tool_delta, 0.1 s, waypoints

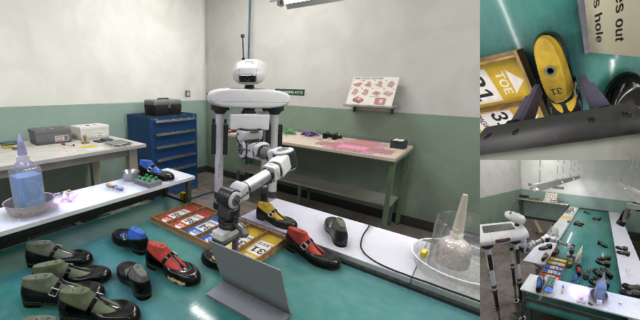R -32 582 931, -1 100 0, -62 0 -78, 66. Base. Camera 1326, 0 24 97, 100 -2 0

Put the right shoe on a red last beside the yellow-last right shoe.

R501498465500501500500 B500500500
